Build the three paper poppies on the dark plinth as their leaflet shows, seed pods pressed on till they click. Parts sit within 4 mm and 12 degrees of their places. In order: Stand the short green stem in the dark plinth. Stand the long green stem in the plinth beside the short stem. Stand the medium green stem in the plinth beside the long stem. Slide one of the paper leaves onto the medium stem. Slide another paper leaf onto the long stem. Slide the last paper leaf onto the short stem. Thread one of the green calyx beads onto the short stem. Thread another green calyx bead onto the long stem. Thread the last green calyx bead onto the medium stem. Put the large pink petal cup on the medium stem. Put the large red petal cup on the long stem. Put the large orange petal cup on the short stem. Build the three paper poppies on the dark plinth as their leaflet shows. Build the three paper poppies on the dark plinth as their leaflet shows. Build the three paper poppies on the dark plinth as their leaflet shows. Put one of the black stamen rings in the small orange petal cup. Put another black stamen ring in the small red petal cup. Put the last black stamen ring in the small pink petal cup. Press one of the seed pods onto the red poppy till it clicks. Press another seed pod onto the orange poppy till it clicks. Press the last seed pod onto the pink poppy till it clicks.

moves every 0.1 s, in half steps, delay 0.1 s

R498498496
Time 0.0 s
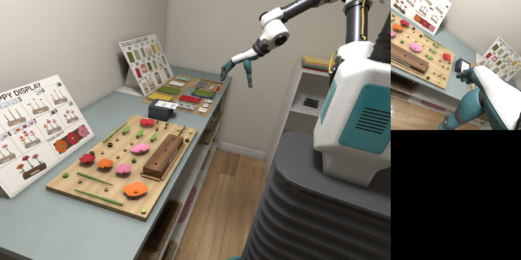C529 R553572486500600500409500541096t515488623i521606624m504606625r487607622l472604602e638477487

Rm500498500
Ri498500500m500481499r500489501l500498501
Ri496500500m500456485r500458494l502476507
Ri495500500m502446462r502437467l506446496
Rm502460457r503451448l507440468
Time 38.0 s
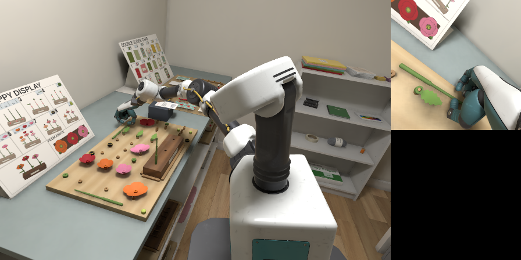C529 R435648509500600500403501523008t518530606i518563608m506543574r490540566l479539560e520579458

R503514497
hold
R504498496500498500500
Ri499501501
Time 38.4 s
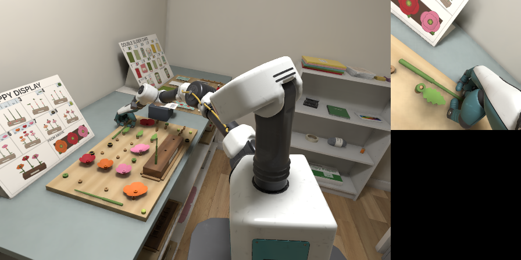C529 R435652510500600500403500523008t518530606i518563607m506543574r490540566l479539560e519581458

R504498496500500500500
hold
R503498497
hold
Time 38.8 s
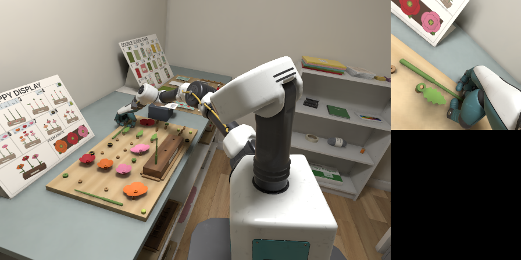C529 R435652509500600500403500523008t518530606i518563607m506543574r490540566l479539560e519581458

hold
Rt500505500i500496501
hold
Ri501495500
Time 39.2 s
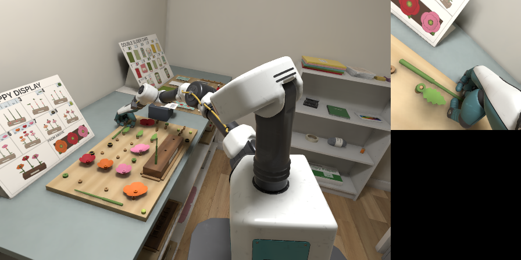C529 R435652510500600500403500523005t518533606i518561608m506543574r490540566l479539560e519581458

Rt500502500i501495500
Ri501495500
Rt500501500i500496500
Rt500502500i500496500
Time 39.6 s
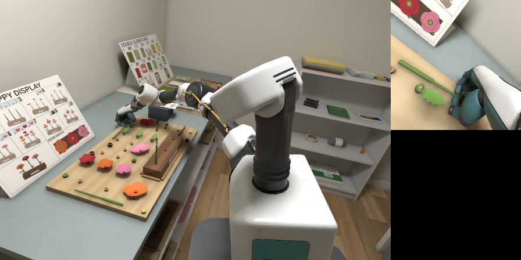C529 R434652510500600500403500523000t518536606i519556607m506543574r490540566l479539560e519581458

Rt500503500i500496500
Rt500499499i500500501
Rt500502498i500498499m500500499r500500499l500500499
Rm500500497r500500497l500500498
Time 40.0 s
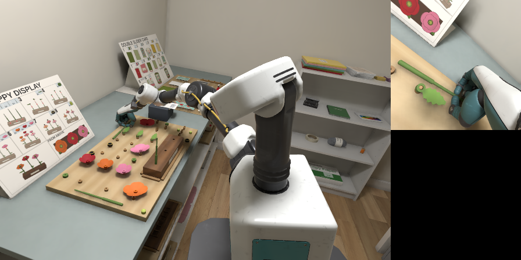C529 R435652510500600500403500523000t518536606i519554608m506543574r490540566l479539560e519581458

Rt501504498i501496498l500500497
Rt501503499m500500497r500500497
Rr500501498
Rt500504499m500500498l500501499
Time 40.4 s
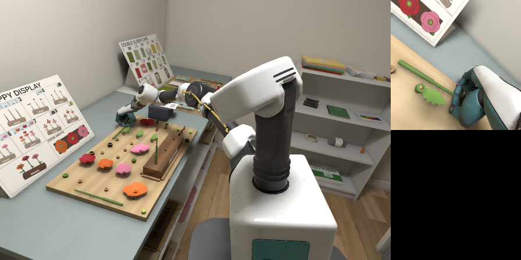C529 R435652510500600500403500523000t518537605i519553607m507544570r490540563l479539557e519581458

Ri500496498r500501498l500501499
Rt500505498i500495497m500500498l500501498
hold
R504492496t501506498i501494497m500501498r500500498
R504484496t501507497i501493496r500501498l501500499
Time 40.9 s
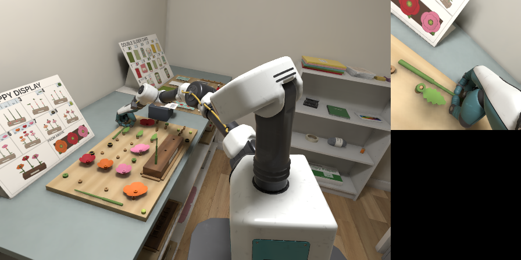C529 R435652510500600500403500523000t518537606i519553607m507544568r490541560l478541555e519581458

R503476497
R503468497t501508496i502491495m500500498r500501499l500501498
R504462496
R504460496t501510496i502490494m500500498r499501498
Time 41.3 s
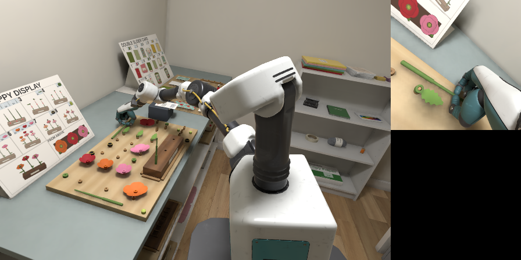C529 R435648510500600500403500523000t518538606i519553608m507545566r490542559l479541553e520580458

R503470497
Rt501510495i502489493m500500498l500500499
hold
hold
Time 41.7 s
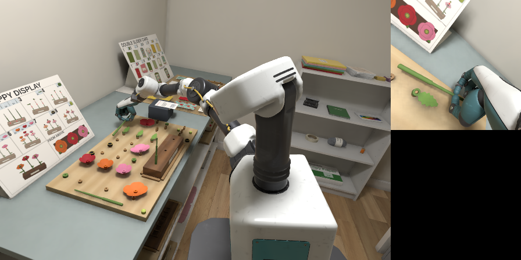C529 R435643510500600500403500523000t518538606i520553608m507545564r489543557l478542552e520578458

Rr500500499l501499501
hold
Rl501499501
Rl501499501
